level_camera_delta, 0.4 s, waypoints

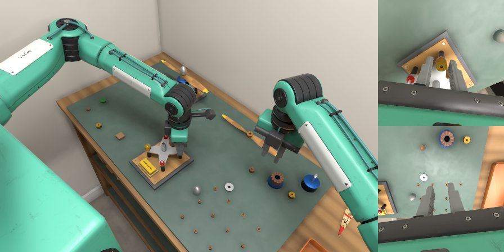R 223 553 401, 0 100 -1, 78 0 -63, 25. L -20 683 521, 0 100 0, -2 0 -100, 29. Base. Camera 769, 1 74 67, 100 -1 0

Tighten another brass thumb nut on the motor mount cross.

R500500500500500500500 L500499499500407499500 B500500500
